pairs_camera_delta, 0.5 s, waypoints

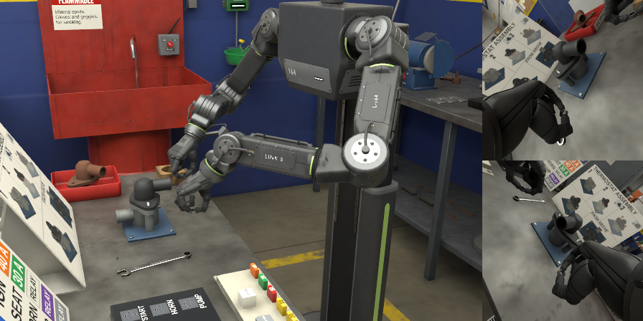R -159 48 1474, -1 94 34, -73 22 -65, 4, tips 15 27 90, 16 49 92, 5 38 54, -8 35 49, -18 34 44. L -117 127 1266, -1 94 33, 99 5 -10, 3, tips 14 -27 90, 15 -49 92, 5 -37 55, -8 -34 49, -18 -33 45. Base. Camera 624, 1 -94 -34

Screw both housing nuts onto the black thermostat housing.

R: position x=-84 y=-7 z=-68 rotation rx=+0.2 ry=-1.8 rz=-0.9 grip=-4 thumb thumb_x=+0 thumb_y=+3 thumb_z=-1 index index_x=+0 index_y=-4 index_z=-2 middle middle_x=+0 middle_y=+0 middle_z=+1 ring ring_x=+0 ring_y=+0 ring_z=+0 little little_x=+0 little_y=+0 little_z=+0 | L: position x=-86 y=-44 z=+21 rotation rx=+0.1 ry=-1.3 rz=-0.6 grip=-3 thumb thumb_x=+1 thumb_y=-4 thumb_z=-1 index index_x=+1 index_y=+4 index_z=-2 middle middle_x=+0 middle_y=+0 middle_z=+0 ring ring_x=-1 ring_y=-1 ring_z=-1 little little_x=+0 little_y=-1 little_z=-1 | base forward=+0 left=+0 turn_left=+0.0
